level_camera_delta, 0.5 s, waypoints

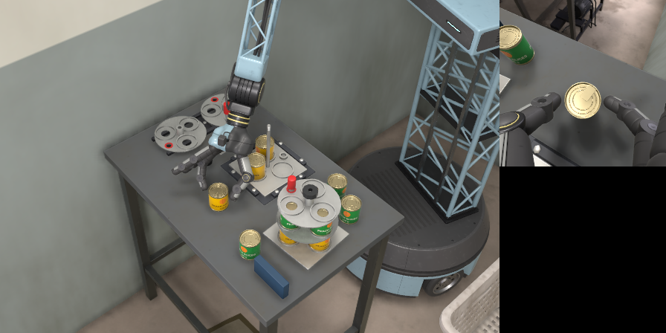R -86 1265 1132, -27 77 -59, -91 0 42, 65, tips 0 -45 176, 30 124 157, 0 43 178, -30 125 157. Base. Camera 1324, 0 72 69, 100 0 0

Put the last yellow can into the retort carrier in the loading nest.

R499504499500500500501t500500500i500500500m500501500r500500500 B500500500
